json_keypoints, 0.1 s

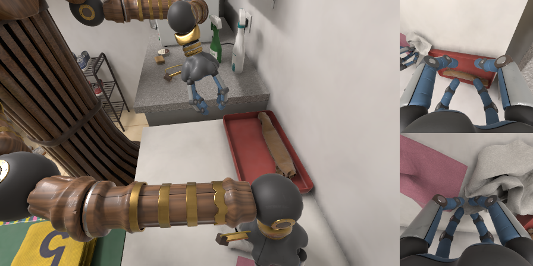R 951 -297 849, 21 0 -98, 34 94 7, 22, tips 0 -20 179, 21 0 179, 0 21 179, -20 0 179. L 681 54 999, 38 -18 -91, -86 30 -42, 60, tips 0 40 179, 40 0 179, 0 -40 179, -40 0 179. Base. Camera 834 -444 1419, -26 62 -74, 94 33 -5
{"right": {"points": [925.7, -296.6, 965.8, 944.3, -316.6, 847.1, 958.5, -277.6, 850.1], "thumb": [0.0, -20.2, 178.9], "index": [20.5, 0.1, 179.1], "middle": [0.3, 21.1, 178.8], "ring": [-20.3, 0.0, 179.0]}, "left": {"points": [635.2, 76.1, 1108.1, 646.3, 66.3, 982.5, 714.8, 42.3, 1015.8], "thumb": [0.0, 39.9, 179.1], "index": [39.9, -0.2, 178.6], "middle": [0.0, -39.6, 178.8], "ring": [-39.6, -0.1, 178.8]}, "base": [0.0, 0.0, 0.000]}

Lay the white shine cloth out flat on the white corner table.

{"right": {"points": [925.8, -296.3, 965.7, 945.9, -312.2, 847.3, 957.1, -281.4, 849.6], "thumb": [0.0, -15.2, 178.9], "index": [14.5, 0.1, 179.1], "middle": [0.3, 16.0, 178.8], "ring": [-15.3, 0.0, 179.0]}, "left": {"points": [635.4, 76.2, 1108.2, 646.5, 66.4, 982.6, 715.0, 42.4, 1015.9], "thumb": [0.0, 39.2, 178.7], "index": [39.0, -0.2, 178.2], "middle": [0.0, -39.3, 179.0], "ring": [-38.7, -0.1, 178.4]}}
